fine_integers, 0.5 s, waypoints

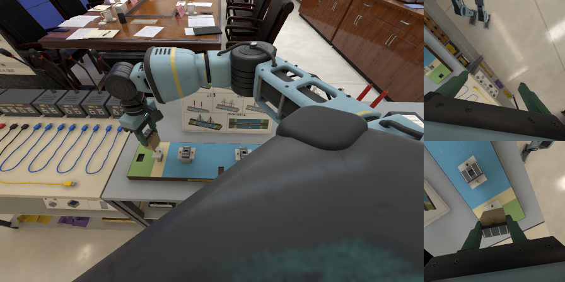R 548 -103 960, -1 0 -100, -55 84 1, 50. L 358 303 1181, 0 0 -100, 0 100 0, 110. Base. Head -38 51. Camera 126 -47 1390, 50 -39 -78, -61 -79 0
54762,-10251,95995,8979,-29997,-79,4951,35807,30340,118135,-36,31412,55,11000,0,0,0,-6615,8912

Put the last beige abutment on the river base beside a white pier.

58989,-4674,90781,13133,-28568,-1,3954,35798,30348,118129,-28,31416,-10,11000,-20,-22,0,-6609,8911
